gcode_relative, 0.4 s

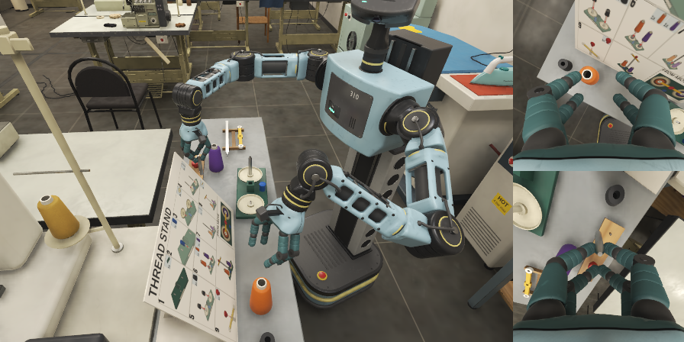R 576 -165 143, 0 0 -100, 99 12 0, 7, tips 19 -10 131, 19 13 131, -19 5 130, -19 -5 130. L 542 301 191, 47 6 -88, 13 -99 0, 46, tips 19 31 131, 19 -31 131, -19 -31 131, -19 31 131. Base. Camera 725 631 754, -32 -68 -66, -91 42 1

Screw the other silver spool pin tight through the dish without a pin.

T1 G91 G1 X-30.7 Y20.5 Z9.3 A0.1 B0.0 C26.8 S0.0
T2 G91 G1 X0.0 Y0.0 Z0.0 A0.0 B0.0 C0.0 S45.8
